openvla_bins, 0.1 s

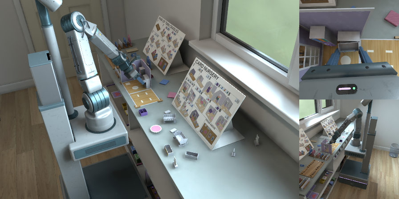R -60 -121 1812, 53 51 68, 46 49 -74, 55. Base. Camera 1710, -5 -82 -57

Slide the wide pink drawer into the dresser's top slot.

129 129 128 128 129 129 119 128 128 128
